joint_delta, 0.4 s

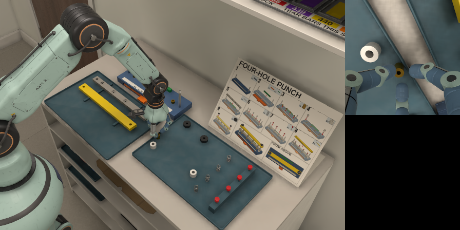R joints 12 46 101 1 29 -44, 495 -109 39, 0 -1 -100, 86 51 0, 21, tips 0 -18 146, 16 10 146, -17 9 147. Torso joints 319. Base. Camera -131 -816 1125, 49 48 -73, 70 -71 0

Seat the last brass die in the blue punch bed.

R501517499500484499501t500500500i500500500m500500500
